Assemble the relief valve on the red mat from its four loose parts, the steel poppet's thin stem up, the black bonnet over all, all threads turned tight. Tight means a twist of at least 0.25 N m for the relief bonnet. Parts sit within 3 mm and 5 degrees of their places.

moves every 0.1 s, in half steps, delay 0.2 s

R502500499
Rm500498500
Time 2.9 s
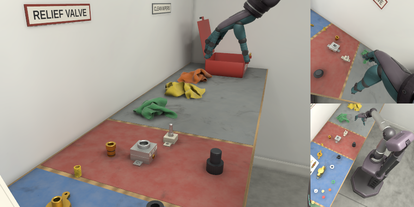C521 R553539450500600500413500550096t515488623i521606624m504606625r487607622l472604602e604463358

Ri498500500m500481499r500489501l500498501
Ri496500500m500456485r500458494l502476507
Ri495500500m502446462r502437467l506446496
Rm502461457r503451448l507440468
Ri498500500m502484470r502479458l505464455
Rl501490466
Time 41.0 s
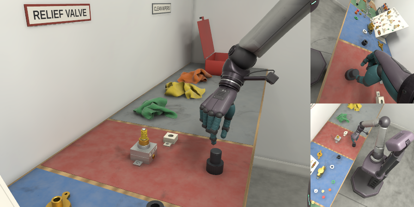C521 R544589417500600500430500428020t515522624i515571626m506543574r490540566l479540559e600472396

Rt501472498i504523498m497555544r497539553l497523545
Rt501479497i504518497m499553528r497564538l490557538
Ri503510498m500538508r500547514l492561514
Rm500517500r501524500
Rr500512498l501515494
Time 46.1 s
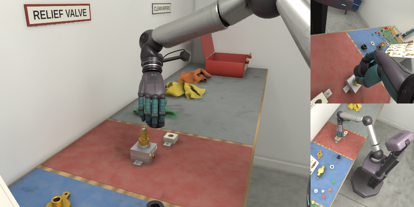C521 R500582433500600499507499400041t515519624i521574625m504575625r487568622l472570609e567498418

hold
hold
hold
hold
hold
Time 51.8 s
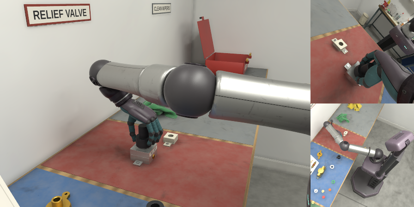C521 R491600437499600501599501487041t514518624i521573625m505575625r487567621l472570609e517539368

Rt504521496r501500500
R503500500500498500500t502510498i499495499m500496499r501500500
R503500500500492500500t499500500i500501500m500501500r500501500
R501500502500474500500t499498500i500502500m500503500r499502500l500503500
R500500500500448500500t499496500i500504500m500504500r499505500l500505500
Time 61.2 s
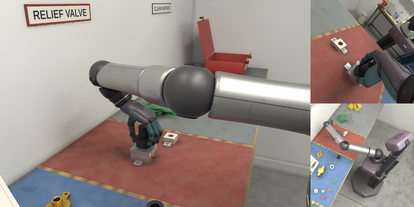C521 R491601437500600501599500486041t515519624i521574625m504576626r488568621l472572609e517539368

Rt502517497r499500500
Rt502520496i499490498
Rt502522495i499489498m500493498
Rt502523495r501499500
hold
Rt502518496i500491498m501494498r500499500
R506498501500498500500t501507499i500497499m500498499r499500500
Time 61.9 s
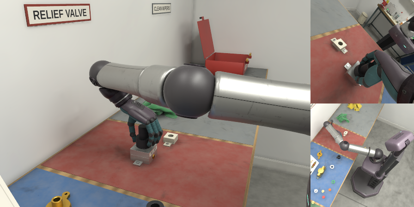C521 R491601437500600500599500486041t516518624i520574625m504575625r487568621l472572609e517539368

R506498501500494500500t500499500i500501500m500501500r499501500l500501500
R503498500500476500500t500497500i500503500m500503500r500504500l500503500
R503498500500452500500t500496500i500505500m500505500r500506500l500506500
R500500500500416500500t500493500i500509500m500507500r500514500l501510500
R499498498500384500500i500507500r500512500e503490374
R498498497500364500500t500497500l501506500
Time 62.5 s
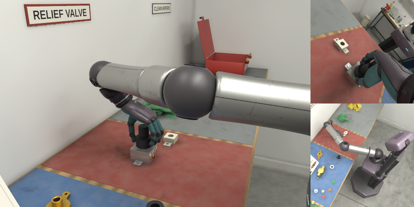C521 R492601437500600500600500496048t516514624i521577625m504578625r487571621l472575610e517539365

R498496497502352499500i500501500r501503500l500504500
R499496496502348499500t500501500
R499496496503348498500e545416401
R502498496504350499500
R504500495504352499500
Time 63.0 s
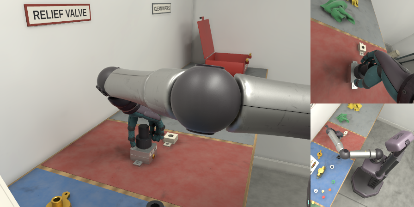C521 R490601436499600498567502574059t515509625i521584625m504583625r488583621l473586610e520532340

R506500495504364499500
R506500495503380500500
R505498494504392502500
R501494494502406503500e610358687
R499488496504416505500
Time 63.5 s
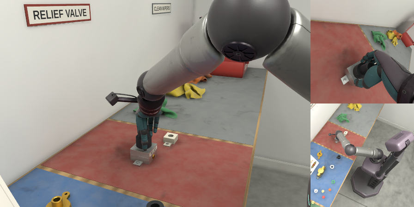C521 R491602436501600498484502599059t515510625i521584625m504583625r488583621l473586610e532503343

R498486497504426505500
R499486498502430503500
R499486498501430504500e613478663
R500488500500424503500e611498654
R500490500500420503500e604514644
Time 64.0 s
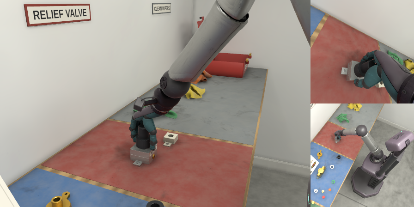C521 R491602435502600500427501569059t515510625i521584625m504583625r488583621l473586610e553482378

R501490502498414504500e594526630
R503492500498400504500e579540620
R504494502498380504500e562556613
R507494503498362504500
R508496504498354504500
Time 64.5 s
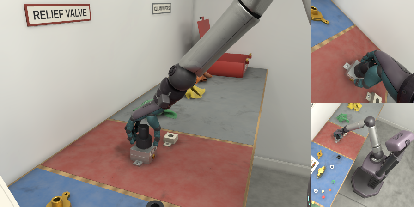C521 R491601434502600500404502527059t515510625i521584625m504583625r488583621l473586610e571484405

R511498505497350502500
R512500506497348500500
R512500506499348498500
R510500507499350498500
R509500506499364498500
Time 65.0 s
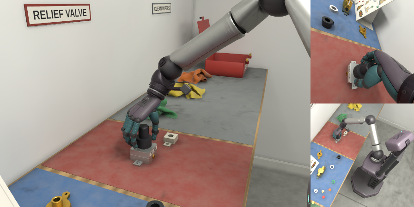C521 R491601435499600501429500430059t515510625i521584625m504583625r488583621l473586610e573499422

R506500505498386497500
R507500503499420496500
R504500499499454496500
hold
hold
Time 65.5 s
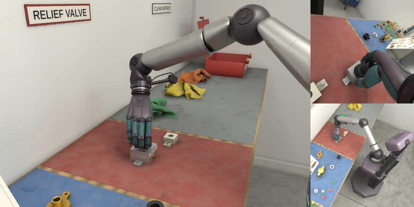C521 R492601436499600500503500400059t515510625i521584625m504583625r488583621l473586610e559516425

hold
hold
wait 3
R499498498
hold
hold
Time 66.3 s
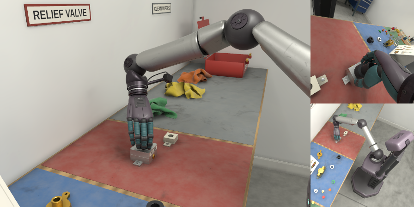C521 R493601436500600500517500401059t515510625i521584625m504583625r488583621l473586610e557517424

R502500499
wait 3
Rt500505500i500495500m500495500r500495500l500496500
hold
Rt499505500i500495500m500495500r500495500
Rt499504500i500495500m500495500r500495500l500497500
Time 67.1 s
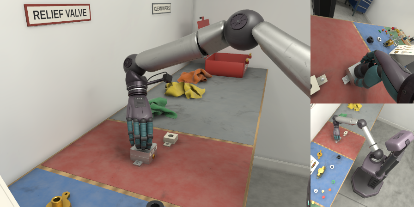C521 R492601436500600500517500401054t516512625i521581625m504581625r488581621l473583610e556518424

Rt500504500i500495500m500495500r500495500l500497500
Rt500504500i500495500m501500500r500495500l500497500
Rt500501500i500499500m500499500r500495500l500495500
Rt501509498i500496499m500497499l500494500
Rt501517497i500492499m500494499
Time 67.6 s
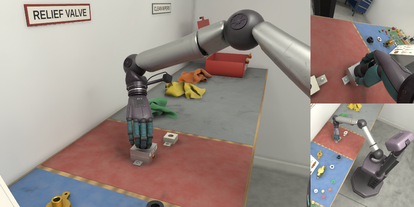C521 R492601436500600500517500401045t515517625i521575626m504577626r488573621l473578610e556518424

Rt501521495i500489498m500493498
R502498499500508500500i500489498m500492498
R502498496500530500500t502521496i500487498m500491498r500499500l500498500
R502498496500560500500e538462505
R501498494501596502500
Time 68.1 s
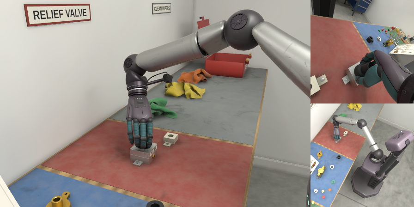C521 R492601436500600500515500401041t515520624i521575625m504577625r488570621l472573610e557518424

R499498496501624502500t502520495i499489497
R499498496500642500500t501514497i499492498m501493498
R498498497498648501500
R498498497498650501500t500517497i499491499m500493499
R497498500501652502500t500520496i499490499
